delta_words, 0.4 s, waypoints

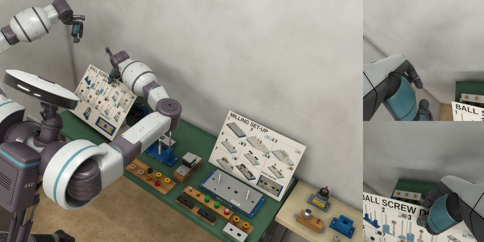R -335 1100 1671, -60 79 9, 59 37 72, 0, tips 24 50 152, 30 68 154, 5 64 153. L -526 917 1804, 1 100 1, -3 1 -100, 16, tips 24 -33 133, 25 -84 135, 9 -54 93. Base. Camera 2150, 4 63 77, 100 -6 0

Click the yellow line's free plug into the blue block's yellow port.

R down 1 away 1 tipright 1t504543476i499470484m502488493 L down 2 away 3 tipaway 0t500500500i500499500m500500500 B500500500
